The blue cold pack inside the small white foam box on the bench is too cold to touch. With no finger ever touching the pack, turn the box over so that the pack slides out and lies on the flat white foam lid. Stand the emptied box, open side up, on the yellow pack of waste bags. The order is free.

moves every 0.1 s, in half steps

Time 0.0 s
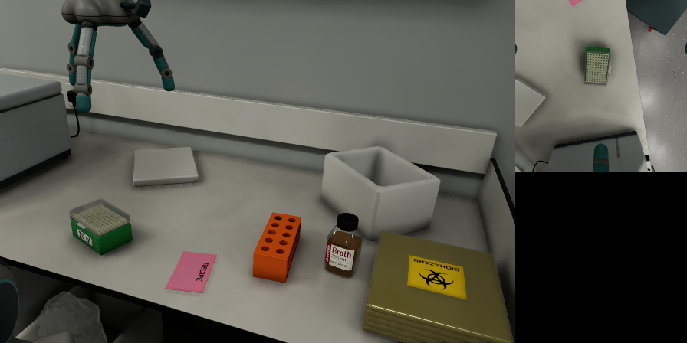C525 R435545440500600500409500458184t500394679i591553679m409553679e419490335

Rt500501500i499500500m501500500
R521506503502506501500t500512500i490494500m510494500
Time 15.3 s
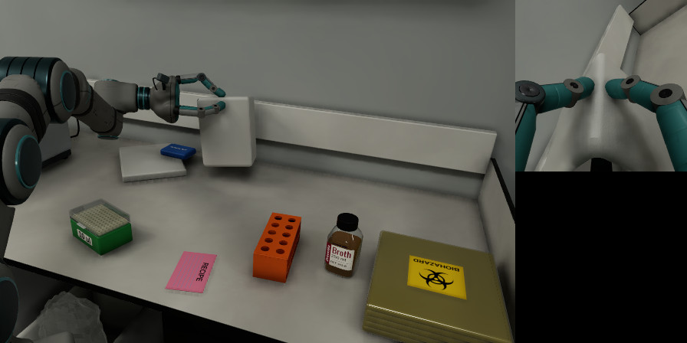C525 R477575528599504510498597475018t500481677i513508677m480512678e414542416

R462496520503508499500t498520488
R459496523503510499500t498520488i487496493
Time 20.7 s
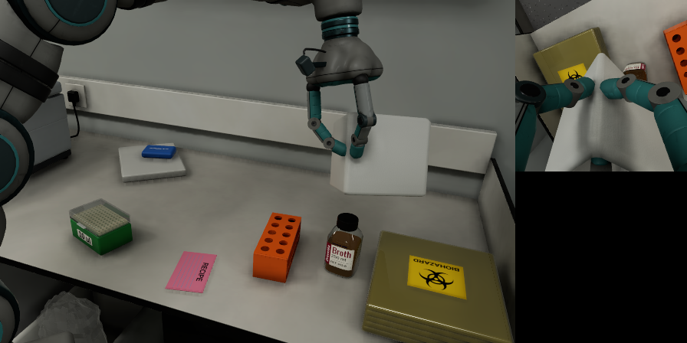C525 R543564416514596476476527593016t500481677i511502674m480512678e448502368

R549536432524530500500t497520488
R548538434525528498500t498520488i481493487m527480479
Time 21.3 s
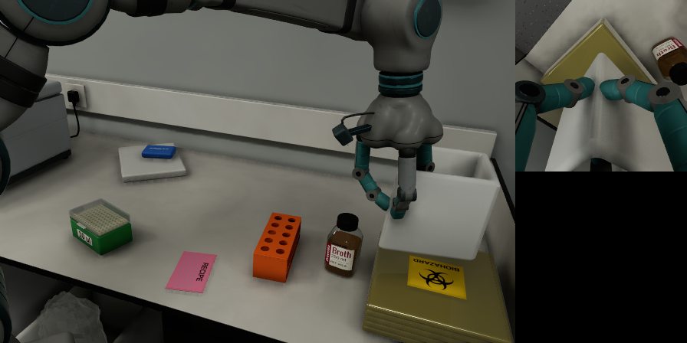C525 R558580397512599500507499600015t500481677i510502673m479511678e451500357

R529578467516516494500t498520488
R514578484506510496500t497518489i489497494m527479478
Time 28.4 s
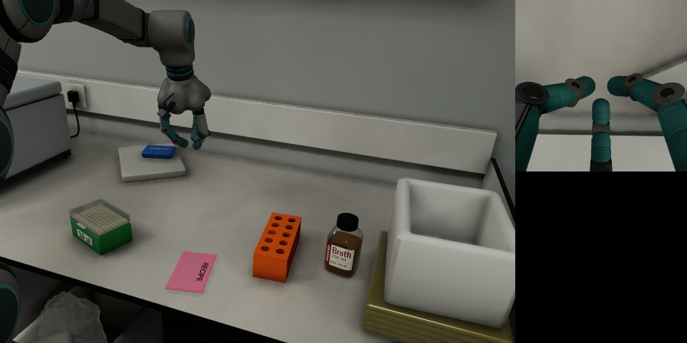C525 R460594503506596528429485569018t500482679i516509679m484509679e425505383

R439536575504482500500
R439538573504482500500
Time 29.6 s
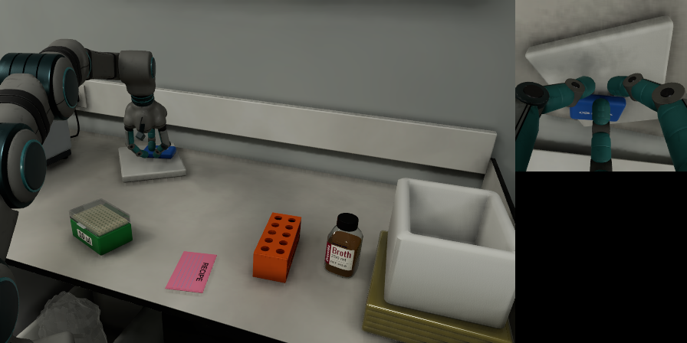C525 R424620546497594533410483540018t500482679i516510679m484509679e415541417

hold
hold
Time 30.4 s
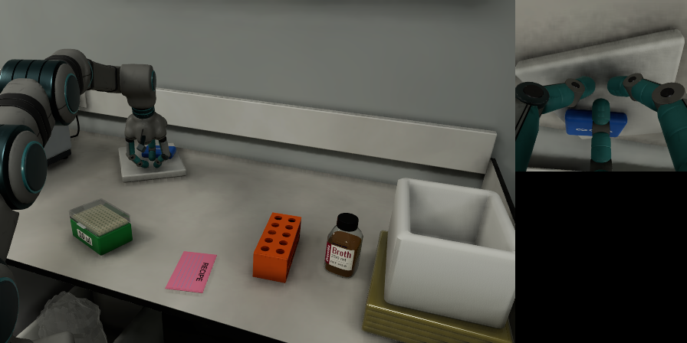C525 R424628547497594534410483539018t500482679i516510679m484509679e415543418

R503514499
R504512495
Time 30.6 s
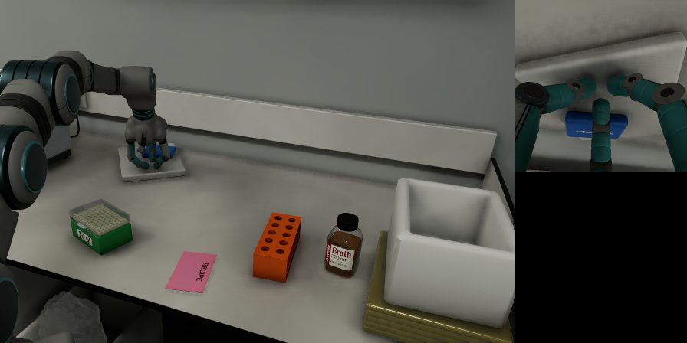C525 R425629547497594534410483539016t500483678i516510679m484509679e415543418

R510510489t500498501
R517508483t500497501
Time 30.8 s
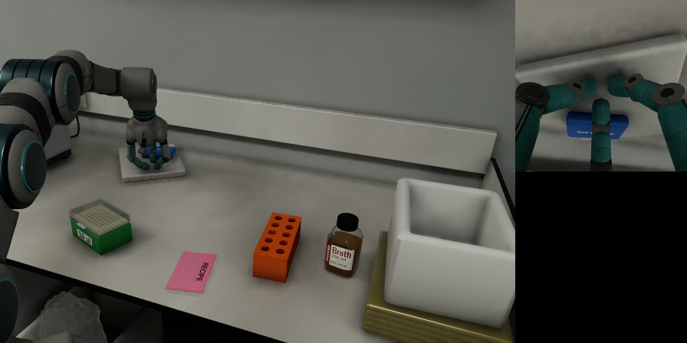C525 R425629546497594534410483539016t500484678i515510678m484509679e415542417

R521506479
R524506476t500496502i501499501
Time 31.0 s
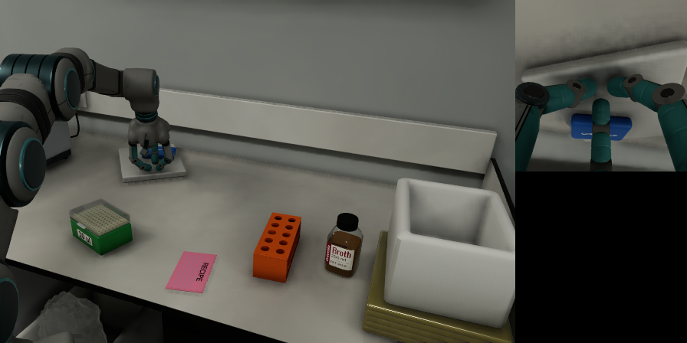C525 R427629545497594534410483539016t500484678i515510678m484509679e416540416

R524506476t500495502
R521506479i502499501
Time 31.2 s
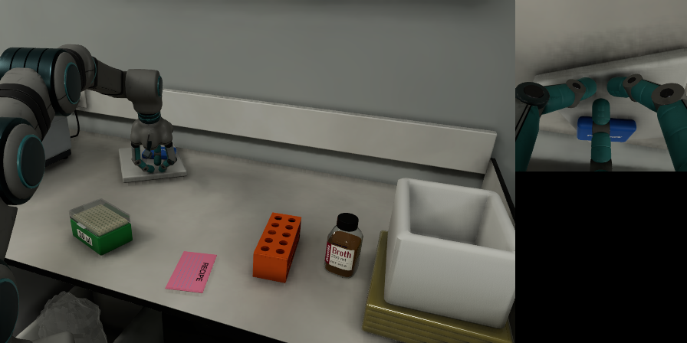C525 R430629542497594535410483539016t500483678i515510679m484509679e417537415

R514506484t500495502
R510504489
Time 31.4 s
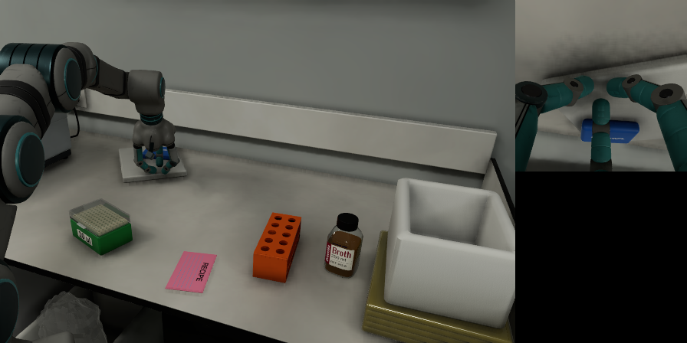C525 R431630540497594534410483539018t500479679i514510678m484509679e418536414

Rt500501500
Rt500502499i504499501
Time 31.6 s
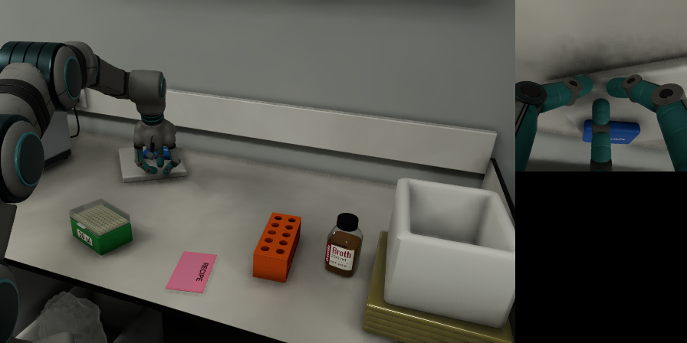C525 R432630540497594534410483539018t500479680i514509678m484509679e418535413

Rt500503499i504499502
Ri505499502
R501502498
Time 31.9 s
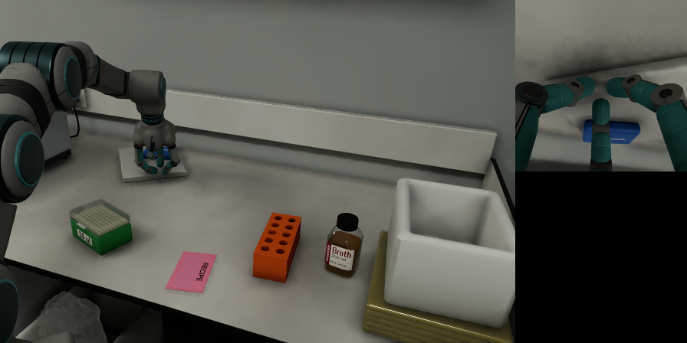C525 R432630540497594534410483539017t500481679i514509678m484509679e418535413

R493490497i505500502
R479478497500502500500i505500502
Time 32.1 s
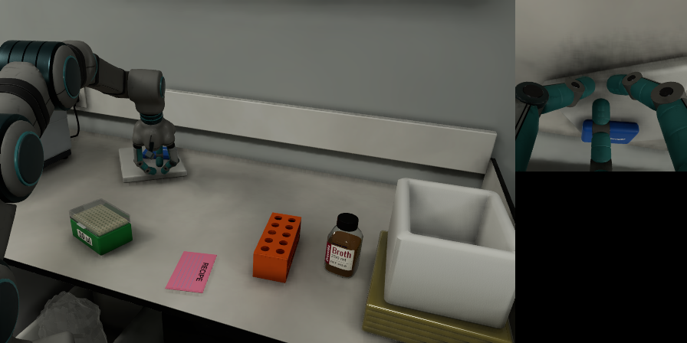C525 R431628539497594534410483539019t500481679i518508680m484509679e418535413

R459472503502504501500i501501500
R441480508503506499500i498501499
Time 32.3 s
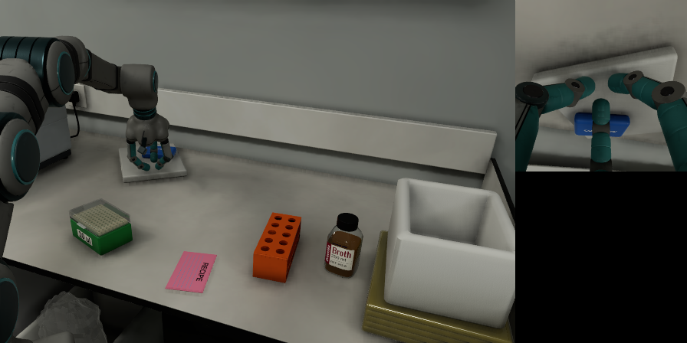C525 R426625540497594535410482541019t500481679i519509680m484509679e416533412

R430492514503508499500i497501499
R422496521504510500500
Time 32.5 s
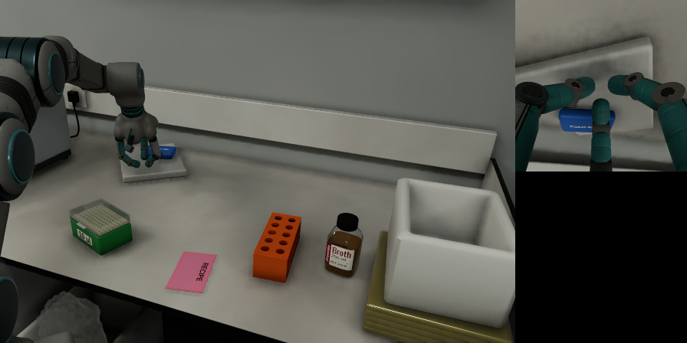C525 R418625542499593536412482544018t500481679i517510679m484509679e413534412

R417500526504512500500
R415500526506514501500
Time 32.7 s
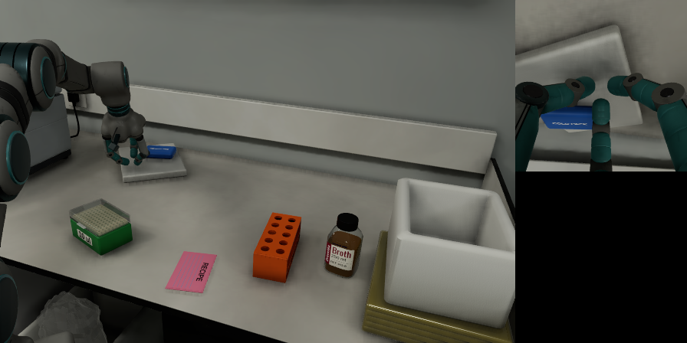C525 R408625545501593537414482548018t500481679i516510679m484509679e408536413

R418504524506512501500
R425502523504510500500
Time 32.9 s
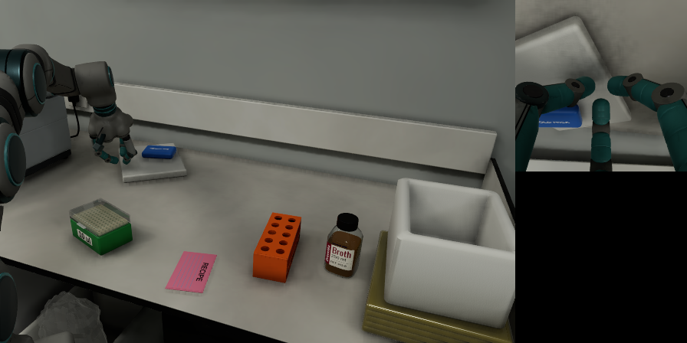C525 R400625547503592539416481551018t500481679i516510679m484509679e404539414

R436506523504506500500
R447512524502504501500
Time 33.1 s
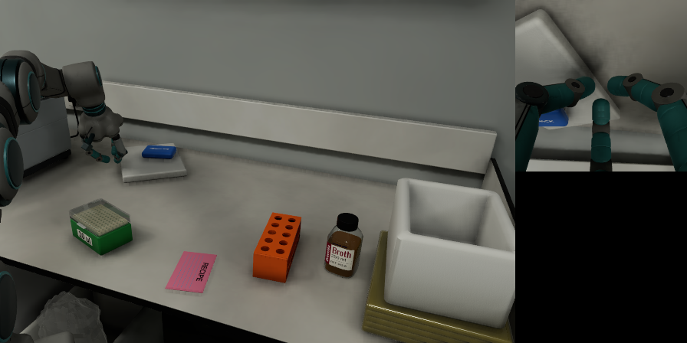C525 R393626550504592540417480553018t500481679i516510679m484509679e400543415

R462522524502502501500
R477530520
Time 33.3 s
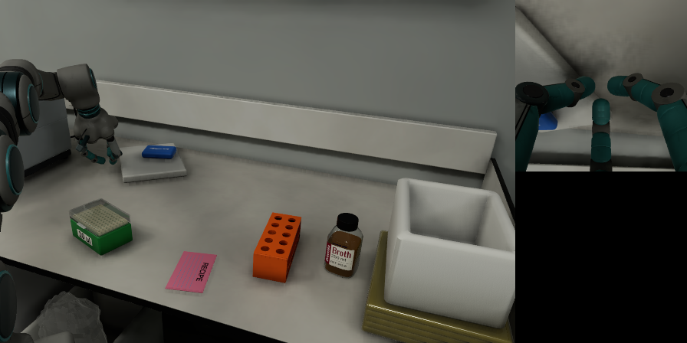C525 R390628552504592540418480553018t500482679i516510679m484509679e398548418

R497528512
R509520504
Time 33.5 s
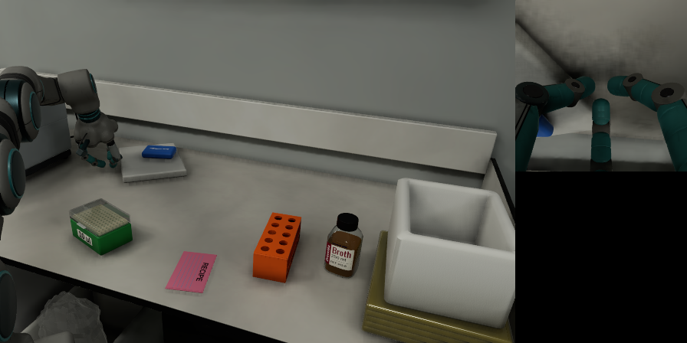C525 R390632553504591540418480553018t500482679i516510679m484509679e397552419

R521512499
R526506492
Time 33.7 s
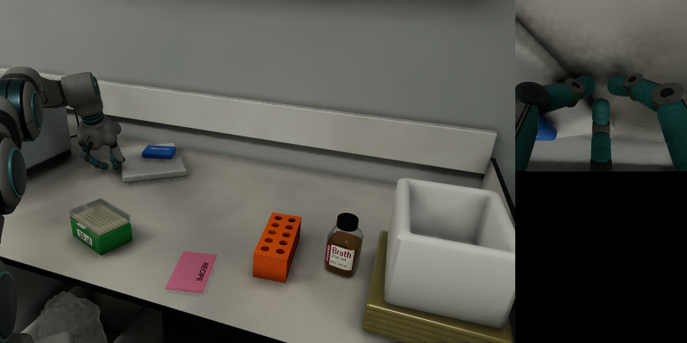C525 R392633553504591541418480553018t500481679i516510679m484509679e398551419

R528500491
R528500491
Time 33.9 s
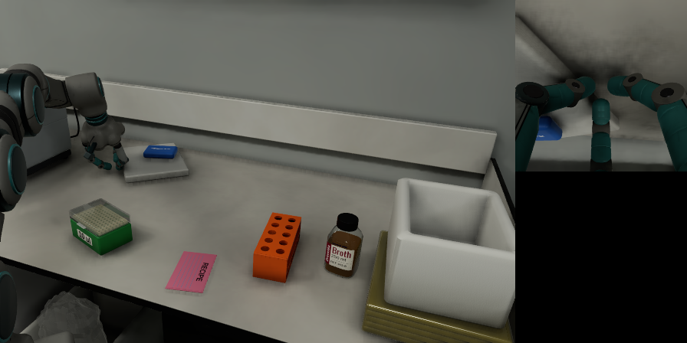C525 R395633552504591541418480553017t500482679i516510679m484509679e400549418

R528500491t500499500
R528498491
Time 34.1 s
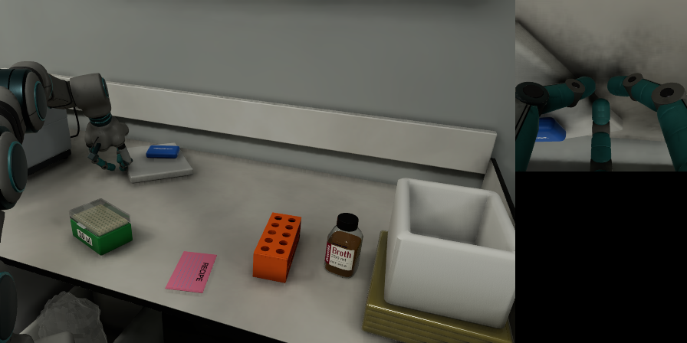C525 R398633551504591541418479553018t500482679i516510679m484509679e401547417

R528500491
R527500490
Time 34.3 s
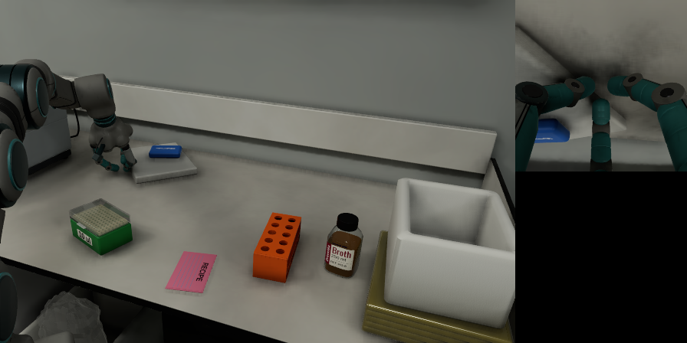C525 R401633550504591541418480553018t500481678i516510679m484509679e402545417

R516498494
hold
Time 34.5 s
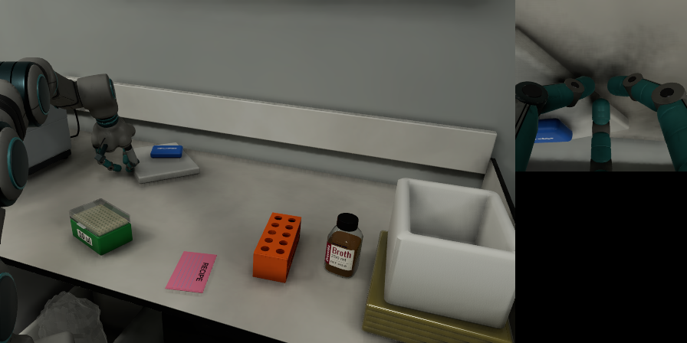C525 R402633549504591541418479553018t500481679i516510679m484509679e403544416

hold
R490478493t500499501
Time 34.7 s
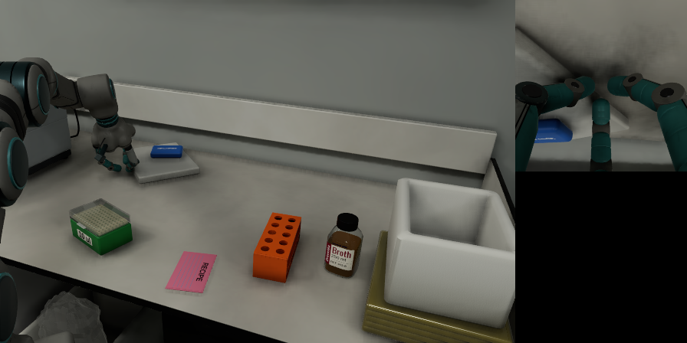C525 R402633549504591541418480553018t500481679i516510679m484509679e403544416

R481452484t500496501i502501500m497502500
R481428474t500497500
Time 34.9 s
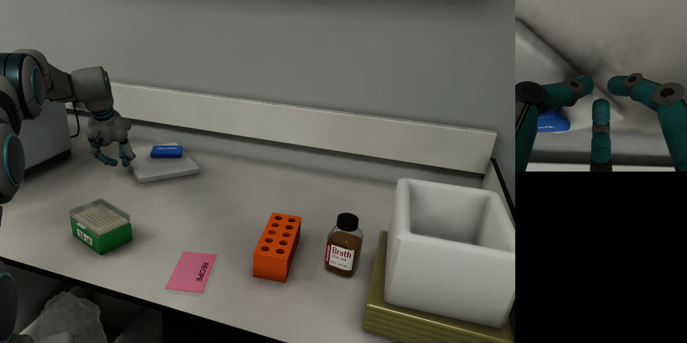C525 R400626547504591541418479553021t500479679i517510679m483510679e403540414

R490422464t500495500i505503500m495503500
R494416460t500495500i506503500m495503500
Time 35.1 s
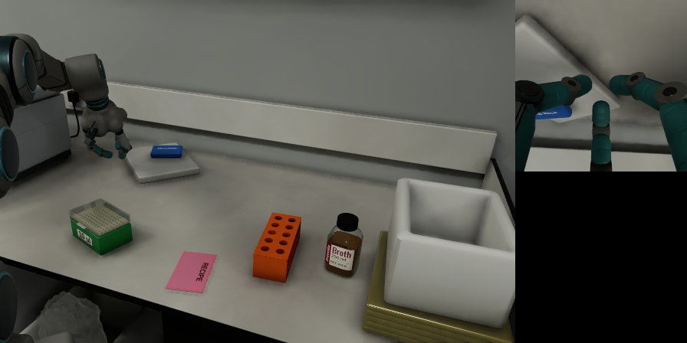C525 R399617543504591541418479553026t500477679i519511679m480511679e403533410

R499418455i505503500
R503420451t500492500i508504500m493504500
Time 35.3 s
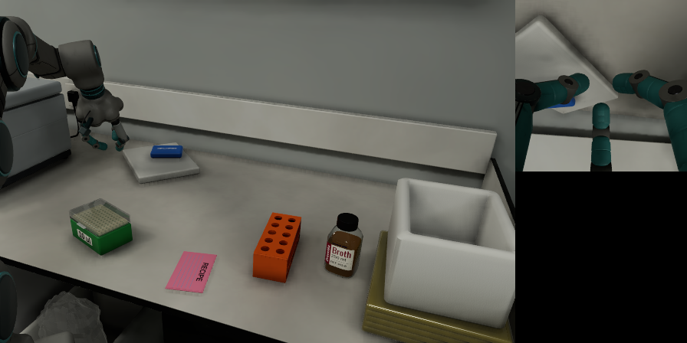C525 R399611539504591541418479553031t500474679i522513679m478513679e403526405

R507424448t500495500i504503500m496503500
R509438451t500490500i509505500m491505500
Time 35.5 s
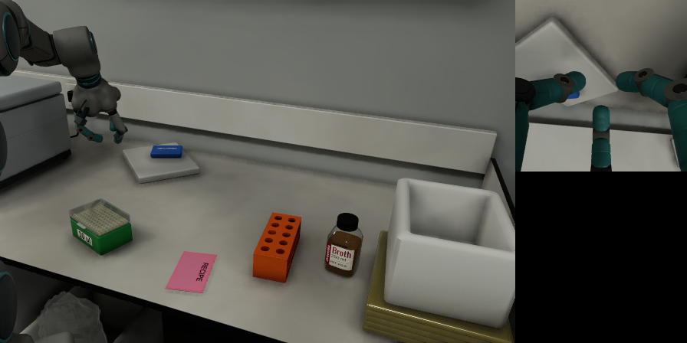C525 R400602534504591541418479553040t500470679i526515679m475515679e404519399

R510452460
R507474477
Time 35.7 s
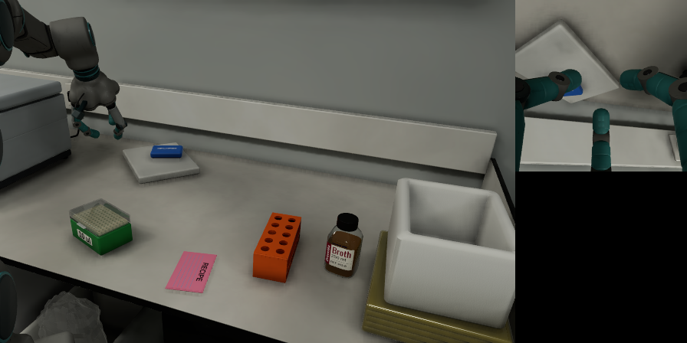C525 R401596528504591541418479553052t500464679i531518679m469518679e406515394

R502490492
hold
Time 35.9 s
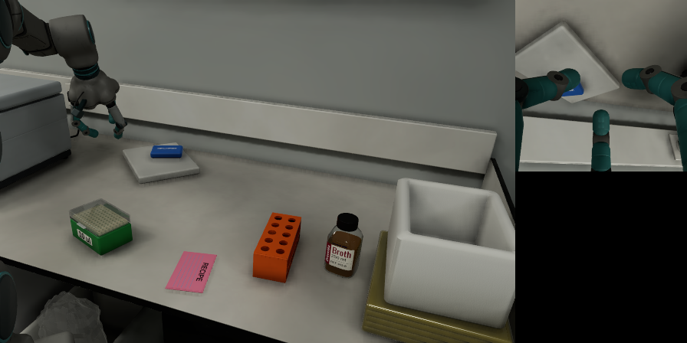C525 R401596528504591541418480553054t500463679i532518679m468518679e406514393

hold
hold
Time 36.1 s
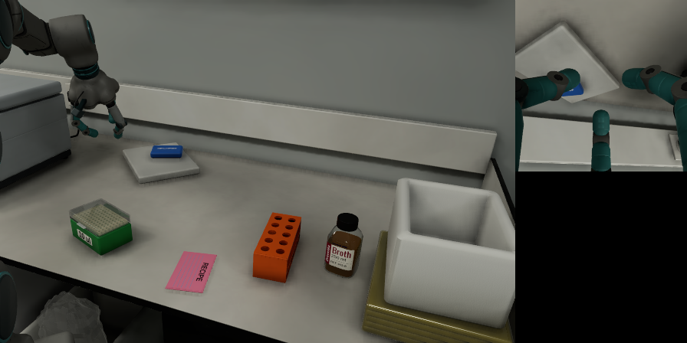C525 R401595528504591541418480553054t500463679i532518679m468518679e406514394

hold
hold
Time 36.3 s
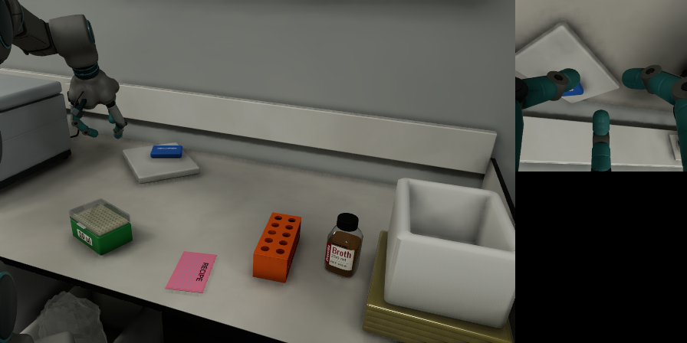C525 R401595528504591541418480553054t500463679i532518679m468518679e406514394

hold
hold
